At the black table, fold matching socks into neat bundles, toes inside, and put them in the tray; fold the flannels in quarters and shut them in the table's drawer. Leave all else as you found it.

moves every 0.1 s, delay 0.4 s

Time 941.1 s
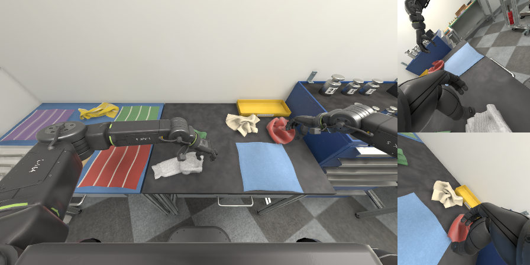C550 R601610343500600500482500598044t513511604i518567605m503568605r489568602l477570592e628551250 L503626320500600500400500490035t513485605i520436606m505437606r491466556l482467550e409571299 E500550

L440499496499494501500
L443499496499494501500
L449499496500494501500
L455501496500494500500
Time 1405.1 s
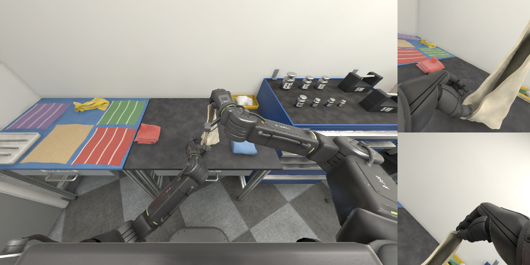C550 R513580356485574565484433573000t512533605i519541605m507544607r491536547l481535543e597578293 L502629343551553567580500440027t513480604i520441605m505441605r492466555l482467550e446627249 E500550

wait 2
L500502498t500496500i500503500m500503500
L501504498t500495500i500504500m500504500
L501504498t500495500i500504500m500504500
Lt500496500i500504500m500504500
L500501499t500496500i500504500m500504500
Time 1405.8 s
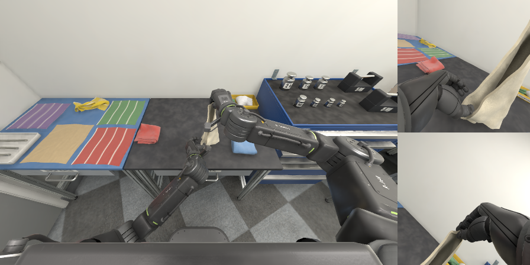C550 R513580356485574565484433573000t512533605i519541605m507544607r491536547l481535543e597578293 L502629343551553567580500440025t513480604i520442605m505441605r492466555l482467550e446627249 E500550

Lt500496500i500504500m500504500
Lt500496500i500504500m500505500
Lt500496500i500504500m500505500
Lt500496500i500504500m500505500
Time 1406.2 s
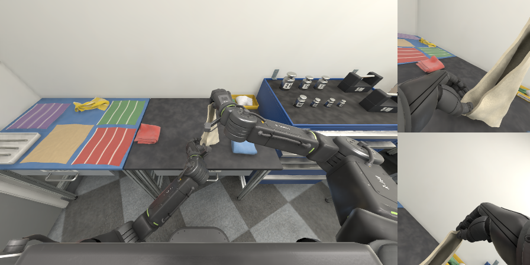C550 R513580356485574565484433573000t512533605i519541605m507544607r491536547l481535543e597578293 L502630343551553567580500439015t513474605i520447605m505447605r492466555l482467550e446627248 E500550

Lt500495500i500505500m500505500
Lt500495500i500505500m500505500
Lt500495500i500505500m500505500
Lt500493499i500506499m500506499
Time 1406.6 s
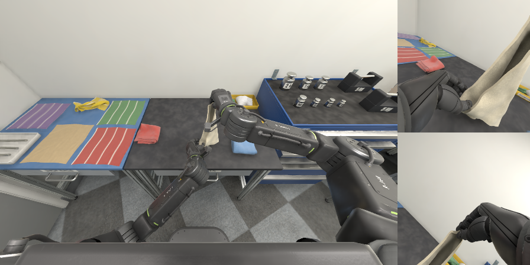C550 R513580356485574565484433573000t512533605i519541605m507544607r491536547l481535543e597578293 L502630343551553567580500440006t513470605i520451605m505452605r492466555l482467550e446627248 E500550

Lt500496499i500507499m500507499
Lt500495498m500506498
Lt500487496i498505498m499506496
Lt501479494i497506497m499508495r500500498l500500498
